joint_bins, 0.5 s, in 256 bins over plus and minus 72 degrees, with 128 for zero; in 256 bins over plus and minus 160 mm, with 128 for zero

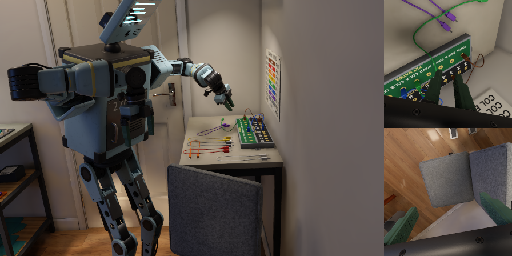R joints 132 58 -112 122 -75 85 -119, 377 -264 247, 0 0 -100, 1 100 0, 110. L joints -34 81 36 129 44 -92 30, 329 545 138, 22 52 -82, 1 85 53, 22. Torso joints 499. Base. Camera 1125 -1091 637, -51 80 -32, 85 52 -6

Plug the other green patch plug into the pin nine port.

128 128 128 128 128 128 128 255 120 136 124 110 140 109 66 50 128 128 128 128
